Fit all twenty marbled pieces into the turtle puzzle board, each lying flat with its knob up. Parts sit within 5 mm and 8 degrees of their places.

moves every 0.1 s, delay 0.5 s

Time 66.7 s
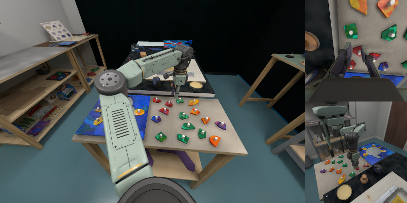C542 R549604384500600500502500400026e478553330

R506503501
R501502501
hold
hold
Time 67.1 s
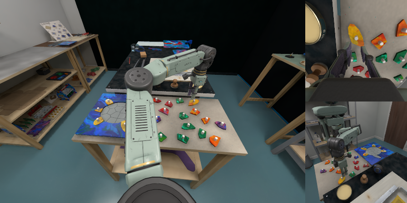C542 R568605384499600500502500400026e495554333

hold
hold
hold
hold
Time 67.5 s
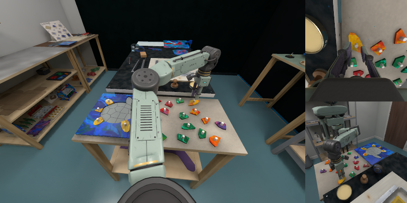C542 R571607384500600500502500400026e496554334

R500503499
R500508499
R500515499
R500519500
R500516500
R500511500500500500481
R501505500
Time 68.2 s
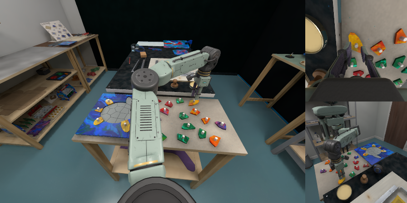C542 R571607384500600500502500400026e496555334

R501502500
hold
hold
hold
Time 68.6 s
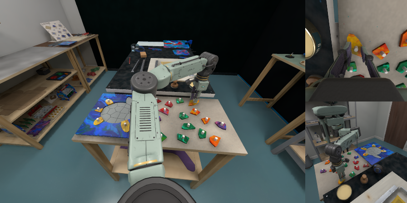C542 R571614384500600500502500400026e495559335

hold
R500500500500500500497
hold
hold
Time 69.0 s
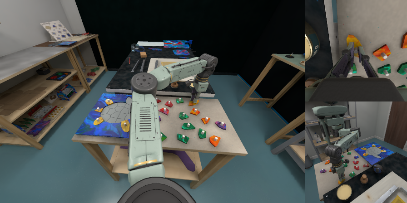C542 R571615384500600500502500400010e495559335

hold
R500497500
R499493500
R496483500500499500500e498488497
R489476500500496500500
R473476500500489500500
R457483501500483500500e465488490
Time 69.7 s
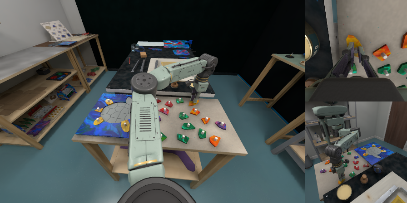C542 R571615384500600500502500400010e495559335

R444490501500479500500e455489486
R437496501499476500500e452492483
R434499501499475500500e452495481
R434500501499475500500e455496479
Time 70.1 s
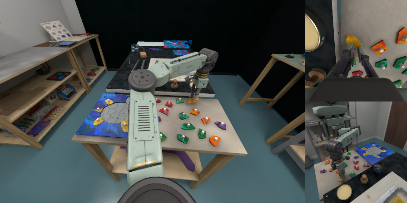C542 R563606384500600500513500401010e491554333

R433500501500475501500e458496477
R432500501500474501500e461496475
R433500501500474500500e464496474
R434500501499474500500e468498475
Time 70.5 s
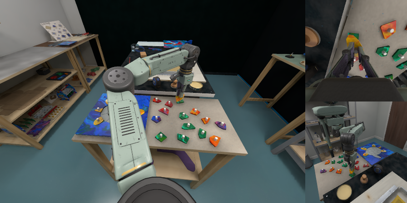C542 R540604385501600500543500410010e471550326

R434500501499475500500e472498476
R434500501499475501500e475499476
R436500501500475501500e478499477
R439501501500477501500e482500480
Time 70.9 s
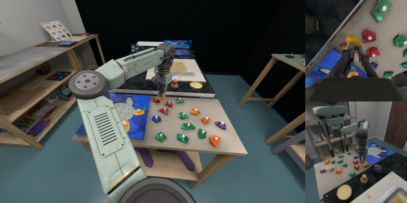C542 R511603385500600501573500432010e453548315

R452502501500482500500e487500485
R462502500500485500500e491500489
R478502500500491501500
R490502500500496501500
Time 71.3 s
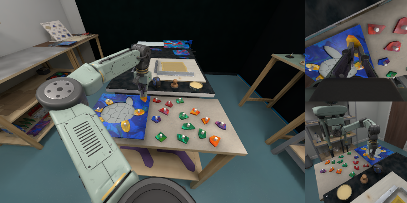C542 R483604385500600500593500464010e442548305

hold
hold
R500500500
hold
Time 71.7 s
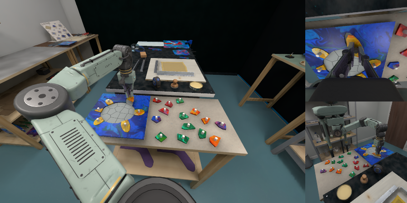C542 R466604386500600500599500485010e438548300

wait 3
R500503501500502500500
R500507502500503500500
R500511501
R500512500
R500511500
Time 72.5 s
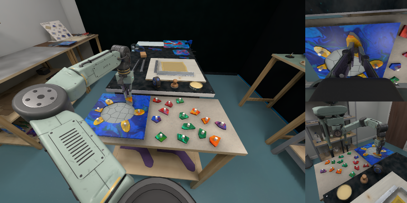C542 R465605386500600500599500486010e437548300

R500509500
R500507500
R500505501
hold
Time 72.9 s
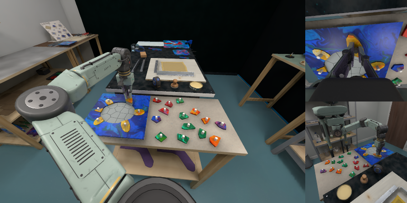C542 R465609386500600500599500483010e437551300

R500501500
hold
hold
R500500500500500500510
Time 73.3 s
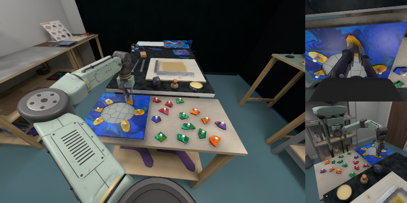C542 R465612386500600500599500484010e436553301

hold
hold
hold
hold
hold
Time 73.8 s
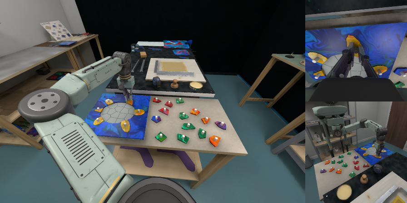C542 R465612386500600500599500484014e436553301

hold
R500497500
R500494500
R500489500
R500486500500500500507e503491499
R503486498e503490499
R509489495500499500500e502492499
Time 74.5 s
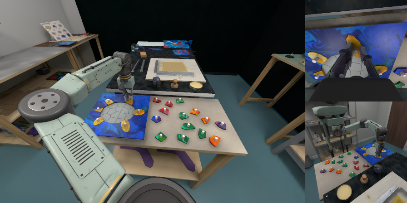C542 R465612386500600500599500484020e436553301

R522492488500498500500e500492496
R534495480500497500500e497498495
R545497473500496500500e496503497
R550499471500495500500e500500500
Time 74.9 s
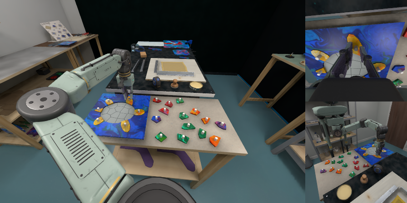C542 R465607386500600500599500484024e437549300

R554500469499495499500e504495502
R554500469499495499500e504504507
R553500469499496499500e506507512
R553500470499496500500e511499513
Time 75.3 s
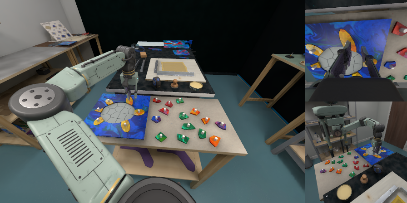C542 R476604380499600501599501487027e436548299

R553500470500495500500
R554500469500495499500e517504520
R553500469499495499500e519507523
R553501469499496499500e525499523
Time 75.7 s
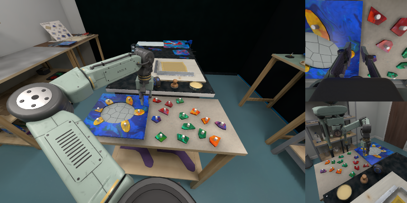C542 R499604366500600501600500494027e438549301

R553501470500496500500e528494522
R549502472500496500500e529507526
R540503477499496499500
R528504484499497499500
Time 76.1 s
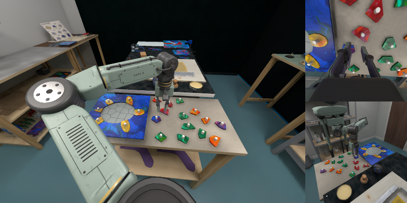C542 R522604353500600501600500501027e445549309

R517504490
R509504494
R503502499
hold
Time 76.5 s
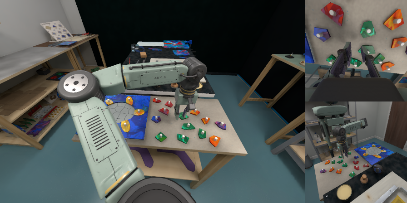C542 R545605340499600500600501508027e458549319

hold
hold
hold
hold
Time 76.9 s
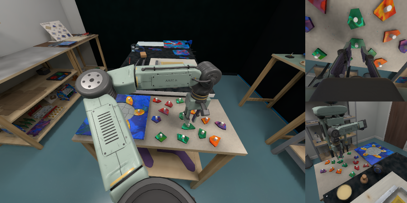C542 R550606337500600500600500509027e461549321

hold
R500504500
R500509500
R500515500
R500519500
R500516500
R500511500500500500480
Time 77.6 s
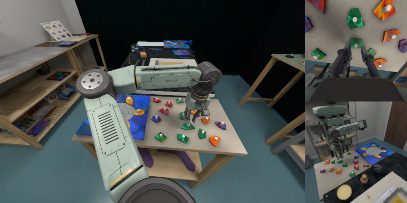C542 R550607337500600500600500509027e461549321

R500506500
hold
hold
hold
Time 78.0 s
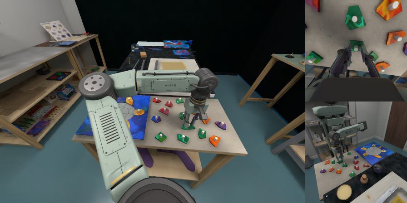C542 R550614337500600500600500509027e461553322

hold
hold
hold
hold
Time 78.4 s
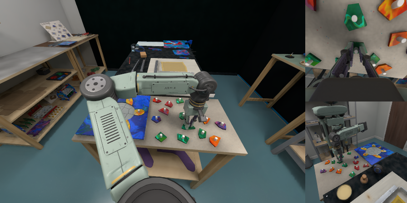C542 R550615337500600500600500509010e461554322

hold
hold
R500497500
R499493501
R496483501500501500500
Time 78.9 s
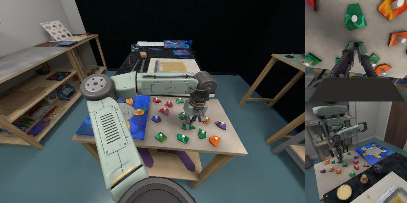C542 R550615337500600500600500509009e461554322

R490475502500504500500e492489491
R474476506500511500500e479493484
R458482511500518500500
R444491514500524500500
R437496515500527500500e457521470
R436499515500528501500e460519467
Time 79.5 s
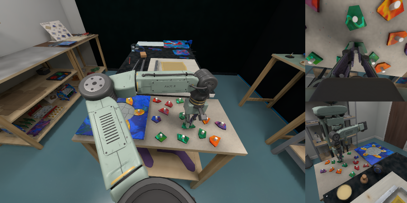C542 R549610337500600500600500508009e459551320

R435500515500528501500e465506462
R434501515500529501500e469501460
R435500515500528501500e475495461
R435501515500528501500e479500465
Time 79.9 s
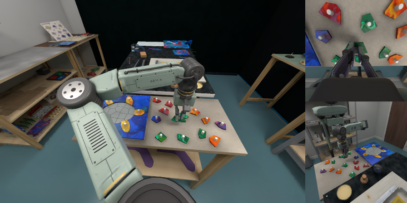C542 R526604343501600500597499474009e443557309

R434500516500529501500e482504469
R434501516500529500500e486500471
R435500516501528500500e489500475
R435500515501529501500e491505481
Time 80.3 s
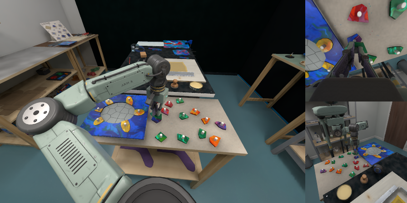C542 R502604348501600500581499442009e429558293

R436501515500529501500e495498486
R438501515500527501500e498495491
R441500515501526501500e498500494
R451502512501522501500e499505501
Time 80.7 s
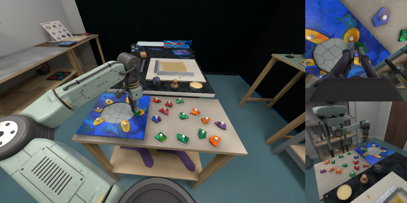C542 R474604355501600500551499414009e423559280

R464502510501516501500e500504503
R479503507500510501500
R491502504500505501500
R497502501
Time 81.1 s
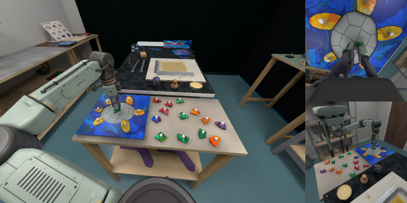C542 R446604361501600499512499401009e421559276

R499501500501501501500
R501500500
hold
hold
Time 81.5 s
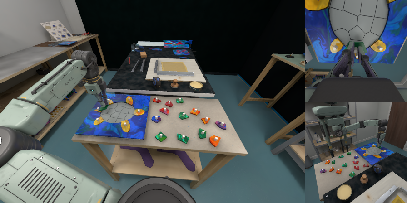C542 R433604365501600499492500400009e421561277

hold
hold
R500504500500501500500
R500508500500503500500
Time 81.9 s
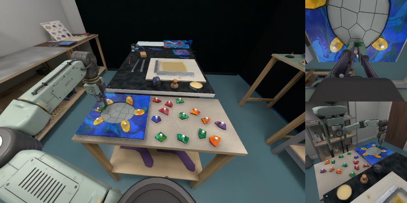C542 R432605365500600500490500400009e421561277

R500512500
R500513500
R500512500
R500509500
R499506500
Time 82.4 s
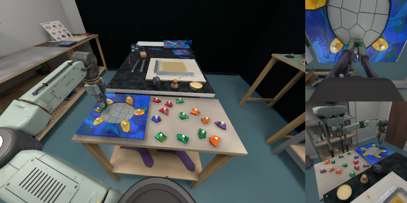C542 R433607365500600500488500401009e421562277

R499505500
hold
hold
hold
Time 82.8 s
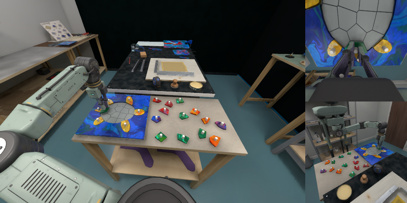C542 R433611365500600500488500401009e420565276

R500500500500499500511
hold
hold
hold
hold
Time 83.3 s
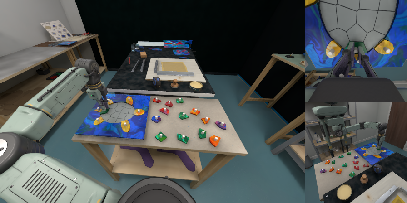C542 R432612365500600500488500401009e420566276

hold
R500499500
R500497500
R500492500e501494501
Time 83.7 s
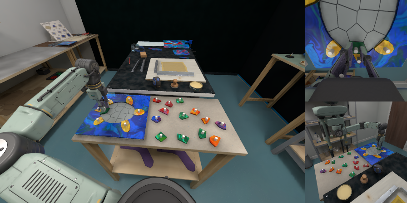C542 R432612365500600500489500401020e420566276

R500487500e502490502
R502485500500501500506e502490501
R506487500
R518490501
R534492501
R549495500e505495510
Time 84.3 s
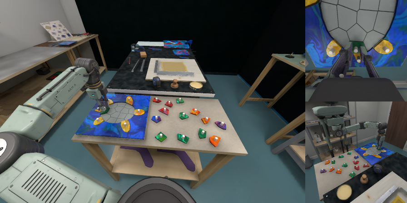C542 R432610365500600500489500401020e420564276

R560498500e507494514
R563499500e510492519
R566500500e512494523
R564500500e514495526
